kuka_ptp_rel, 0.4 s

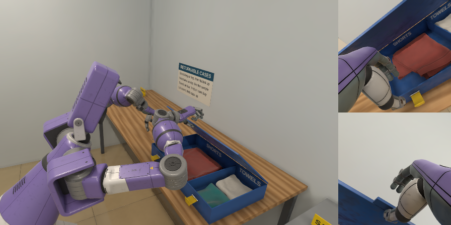R joints 132 32 -77 109 20 -80 75, 656 -55 360, 75 0 -66, 66 0 75, 44, tips 14 16 124, 23 76 125, 6 76 125, -10 40 66. L joints 142 47 -78 118 78 -94 69, 502 125 263, 0 0 -100, -100 0 0, 43, tips 14 -18 124, 24 -76 126, 7 -76 126, -10 -40 66. Torso joints 322. Base. Camera 26 -839 789, 47 80 -37, 87 -49 6

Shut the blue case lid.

R: PTP_REL {A1 -2.45, A2 1.78, A3 -1.78, A4 7.83, A5 -4.42, A6 -4.39, A7 4.09}
R: GRIP(41.5)
L: PTP_REL {A1 0.15, A2 -0.05, A3 0.09, A4 -0.08, A5 0.11, A6 -0.11, A7 -0.05}
L: GRIP(43.2)
SET_torso({t1 -1.1})
